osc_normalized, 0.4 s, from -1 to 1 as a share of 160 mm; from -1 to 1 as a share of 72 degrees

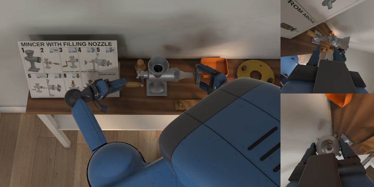R 519 -213 140, 79 49 -38, -49 11 -87, 78. L 532 144 170, 28 -86 -42, -1 -44 90, 45. Base. Camera -56 197 1424, 39 -9 -92, -21 -98 1

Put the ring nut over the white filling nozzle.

[0.042, 0.193, 0.000, 0.000, 0.000, 0.000, -0.44, 0.000, 0.000, 0.000, 0.000, 0.000, 0.000, 0.05, 0.000, 0.000, 0.000]
